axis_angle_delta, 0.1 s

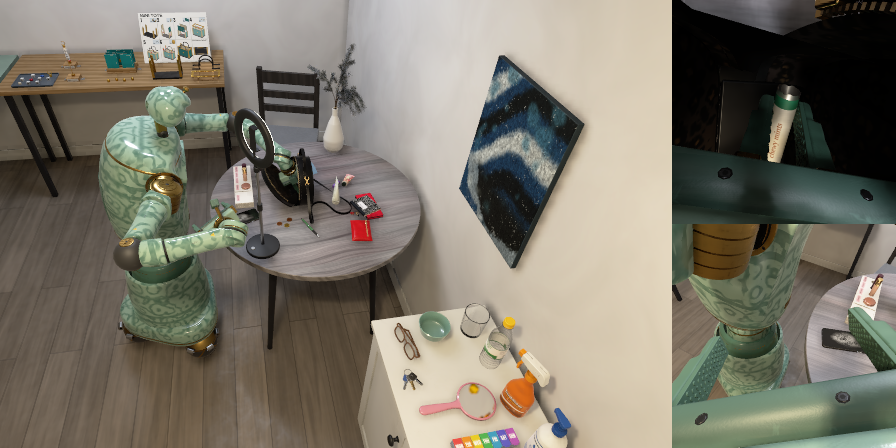R 253 -351 295, -30 88 -37, 86 42 30, 110. L 664 48 30, 41 -3 -91, 91 -8 41, 20. Base. Camera 279 -1529 1306, 25 69 -68, 95 -29 5

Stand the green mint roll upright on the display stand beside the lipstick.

right position: 0.0 0.0 0.0
left position: -0.7 -0.6 1.5; rotation: 0.49 -0.84 0.26 3.9; gripper: 1.8
base: 0.0 0.0 0.0
